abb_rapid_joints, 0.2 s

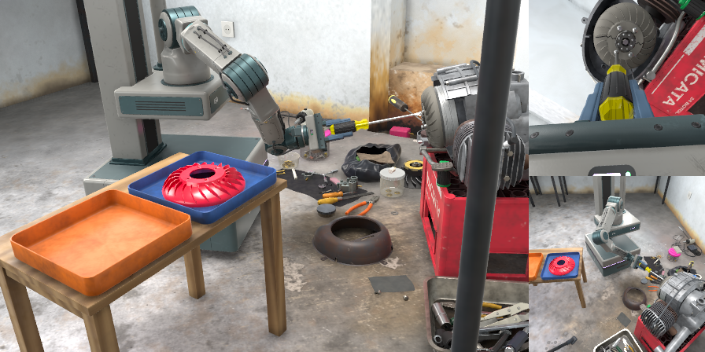R joints 47 98 31 117 -55 -95 9, 556 4 370, 97 13 18, 22 -54 -81, 31. Torso joints 124. Base. Camera 746 -1589 952, -25 87 -42, 97 25 -6
MoveAbsJ [46.8,97.7,30.8,117.4,-55.1,-95.1,9.2], vmax, fine, tool0;
g_MoveTo 30.8;
Set_torso [124.1];
Set_base [0.0,0.0,0.0];

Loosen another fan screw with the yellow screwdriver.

MoveAbsJ [40.7,94.1,26.7,117.5,-50.1,-100.6,-15.6], vmax, fine, tool0;
g_MoveTo 21.0;
